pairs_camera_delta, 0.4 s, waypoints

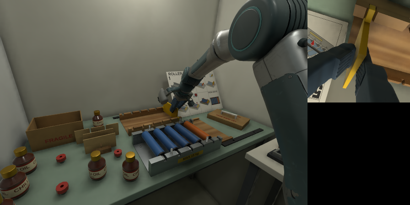R 111 42 805, -24 65 72, -89 15 -43, 7. Base. Camera 377, 3 -94 -34

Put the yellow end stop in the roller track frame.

position x=+1 y=-15 z=-6 rotation rx=-0.1 ry=+0.0 rz=+0.1 grip=-7
